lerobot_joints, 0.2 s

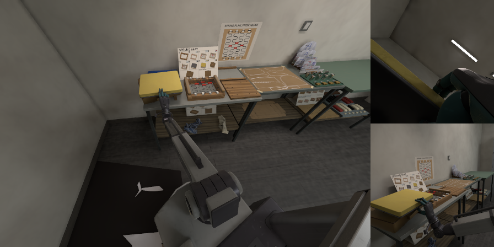R joints 9 67 193 7 77 -13, 817 -135 936, 89 -35 29, -26 12 96, 33, tips 15 21 121, 23 69 122, 5 68 122, -8 28 64, -17 31 56. Torso joints 537. Base. Camera 21 130 1514, 55 -34 -76, -52 -85 0
{"j1.pos": 8.6, "j2.pos": 66.8, "j3.pos": 192.6, "j4.pos": 7.0, "j5.pos": 77.4, "j6.pos": -12.8, "grip.pos": 35, "thumb_x.pos": 14.9, "thumb_y.pos": 21.0, "thumb_z.pos": 121.4, "index_x.pos": 23.0, "index_y.pos": 69.5, "index_z.pos": 122.3, "middle_x.pos": 5.4, "middle_y.pos": 68.1, "middle_z.pos": 122.5, "ring_x.pos": -7.6, "ring_y.pos": 28.5, "ring_z.pos": 64.1, "little_x.pos": -17.0, "little_y.pos": 31.2, "little_z.pos": 56.4, "t1.pos": 537.5, "forward.pos": 0.0, "left.pos": 0.0, "turn_left.pos": 0.0}

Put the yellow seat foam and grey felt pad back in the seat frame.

{"j1.pos": 10.6, "j2.pos": 67.9, "j3.pos": 184.5, "j4.pos": 7.1, "j5.pos": 76.2, "j6.pos": -10.8, "grip.pos": 19, "thumb_x.pos": 19.6, "thumb_y.pos": 62.3, "thumb_z.pos": 102.4, "index_x.pos": 22.1, "index_y.pos": 54.6, "index_z.pos": 118.2, "middle_x.pos": 5.4, "middle_y.pos": 46.8, "middle_z.pos": 112.2, "ring_x.pos": -7.8, "ring_y.pos": 28.4, "ring_z.pos": 63.3, "little_x.pos": -16.4, "little_y.pos": 31.1, "little_z.pos": 57.3, "t1.pos": 537.6, "forward.pos": 0.1, "left.pos": 0.1, "turn_left.pos": 0.0}
